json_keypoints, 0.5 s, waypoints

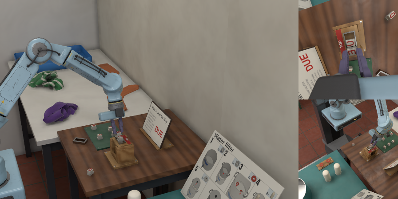R 605 -23 129, 0 -37 -93, -100 2 -1, 18. Base. Camera 96 -1497 991, 36 83 -42, 91 -41 -1
{"arm": {"points": [605.6, 22.3, 240.5, 624.5, -23.0, 129.3, 586.2, -22.2, 129.1]}, "base": [0.0, 0.0, 0.000]}

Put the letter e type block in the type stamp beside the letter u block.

{"arm": {"points": [604.5, 19.8, 228.8, 620.8, -24.8, 117.5, 590.1, -24.1, 117.0]}, "base": [0.0, -0.2, 0.000]}
